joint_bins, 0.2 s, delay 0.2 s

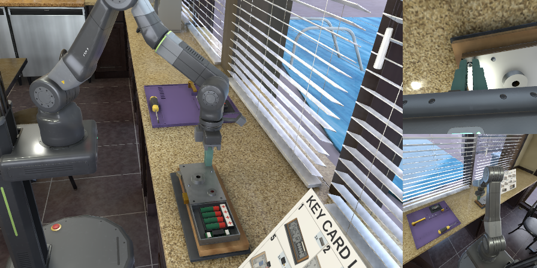R joints 27 45 78 0 57 159, 515 -310 937, 0 0 -100, -11 -99 0, 7. Torso joints 481. Base. Camera 261 -1140 1544, 23 83 -51, 97 -24 5

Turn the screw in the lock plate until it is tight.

128 128 128 128 128 49 52 128 128 128 128
